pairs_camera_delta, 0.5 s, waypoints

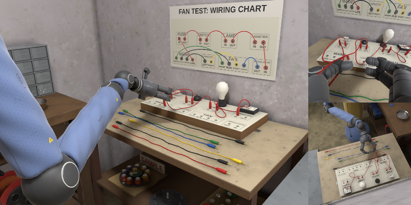R 38 -34 1237, 58 20 79, 78 14 -61, 30, tips 0 -28 158, 15 24 160, -15 25 160. Base. Camera 496, -4 -95 -32

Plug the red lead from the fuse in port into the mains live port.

position x=-2 y=+18 z=+52 rotation rx=+10.8 ry=-0.8 rz=-7.1 grip=+1 thumb thumb_x=+0 thumb_y=+0 thumb_z=+1 index index_x=+0 index_y=+0 index_z=+0 middle middle_x=+0 middle_y=+0 middle_z=+0 | base forward=+0 left=+0 turn_left=+0.0
